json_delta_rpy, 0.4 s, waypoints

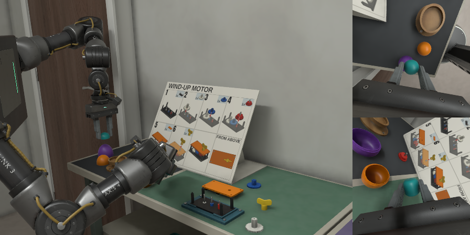R 556 -28 855, 32 81 -48, 58 23 78, 37. L 369 285 894, 0 0 -100, -86 -51 0, 38. Camera 404 -1105 1271, 17 96 -23, 98 -18 -6

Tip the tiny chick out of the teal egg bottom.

{"right": {"position": {"x": -4.2, "y": 2.9, "z": 4.9}, "rotation": {"roll": -14.2, "pitch": -8.0, "yaw": 5.5}, "grip": 0.27}, "left": {"position": {"x": 0.0, "y": -0.1, "z": 0.1}, "grip": 0.29}}
